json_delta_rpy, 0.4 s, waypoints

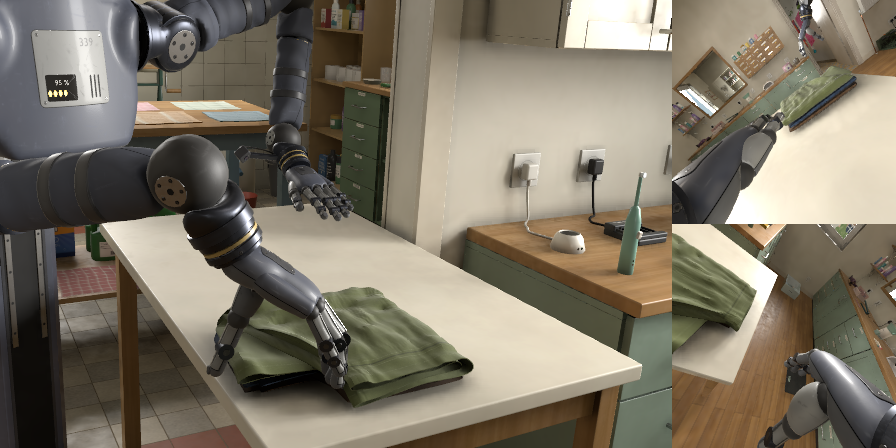R 698 -170 147, -3 -9 -100, 64 76 -9, 96, tips 15 -12 123, 21 106 124, 4 106 125, -13 107 122, -28 104 102. L 297 387 87, 31 -14 -94, -85 40 -34, 29, tips 55 -104 75, 27 -143 96, 5 -153 102, -18 -145 98, -40 -123 85. Base. Camera 1148 -693 502, -57 78 -28, 80 60 5

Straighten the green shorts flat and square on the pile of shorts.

{"done": true}
